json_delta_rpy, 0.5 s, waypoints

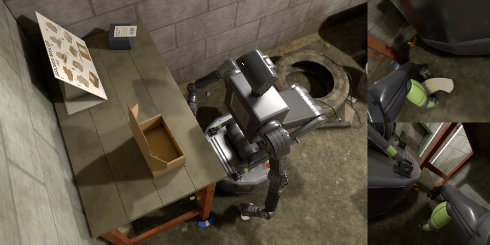R 202 -296 246, 19 32 -93, 45 81 37, 70, tips 15 4 124, 24 89 125, 6 89 126, -10 40 66, -21 39 59. L 121 334 18, -1 0 -100, -68 73 0, 64, tips 15 -7 124, 24 -87 125, 6 -86 125, -10 -40 66, -21 -39 60. Base. Camera 634 593 1995, -19 -45 -87, -91 42 -2

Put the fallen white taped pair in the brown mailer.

{"right": {"position": {"x": 0.0, "y": -0.6, "z": 0.5}, "grip": 0.72, "thumb": {"thumb_x": 0.2, "thumb_y": 0.5, "thumb_z": 0.1}, "middle": {"middle_x": 0.0, "middle_y": -1.4, "middle_z": -0.9}, "ring": {"ring_x": 0.0, "ring_y": 0.0, "ring_z": -0.4}, "little": {"little_x": 0.5, "little_y": 0.1, "little_z": -0.7}}, "left": {"position": {"x": 0.0, "y": 0.0, "z": -4.0}, "rotation": {"roll": 0.0, "pitch": 0.1, "yaw": -0.5}, "thumb": {"thumb_x": 0.1, "thumb_y": -0.2, "thumb_z": 0.0}, "index": {"index_x": 0.0, "index_y": -0.2, "index_z": 0.0}, "middle": {"middle_x": -0.1, "middle_y": -1.0, "middle_z": 0.8}, "ring": {"ring_x": 0.0, "ring_y": 0.1, "ring_z": 0.0}, "little": {"little_x": 0.2, "little_y": 0.0, "little_z": 0.0}}, "base": {"forward": -0.5, "left": -0.3, "turn_left": 0.0}}
